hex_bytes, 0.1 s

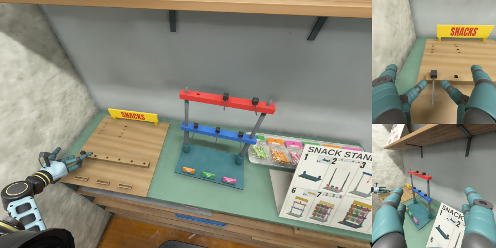R 421 280 131, -53 5 85, 85 0 53, 112, tips 19 -66 131, 19 66 131, -19 66 131, -19 -66 131. L -488 590 349, 13 41 90, 99 1 -15, 112, tips 19 75 127, 19 -75 127, -19 -21 132, -19 21 132. Base. Head 10 48. Camera 661, 0 74 67, 100 0 0

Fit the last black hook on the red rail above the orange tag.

8008008008008008000008008008008008008008008008008008008008017FA84A7EE8107FB000800800800800800800800800800800800800800800800800800
